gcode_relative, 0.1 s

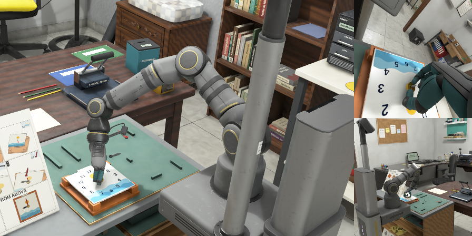R 393 223 44, 1 0 -100, -76 65 -1, 7, tips 14 24 90, 15 51 91, 5 36 60. Base. Camera -593 960 974, 60 -63 -49, -68 -73 10

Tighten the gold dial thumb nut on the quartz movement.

G91 G1 X0.5 Y-0.3 Z-0.1 A0.1 B0.0 C-9.5 S0.0
M100 (thumb) 0.1 1.0 0.2
M100 (index) 0.1 -1.2 0.1
M100 (middle) 0.0 0.1 -1.8
